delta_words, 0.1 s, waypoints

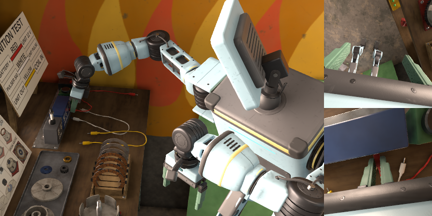R -303 1028 1468, -26 97 1, 3 0 100, 11. L 116 868 851, 0 100 0, -72 0 69, 110. Base. Camera 1902, 4 56 83, 100 -7 0

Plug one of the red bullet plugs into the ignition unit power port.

R left 12 down 1 away 1 ccw 1 tipleft 1 close 11 L left 1 tipaway 0 B500500500
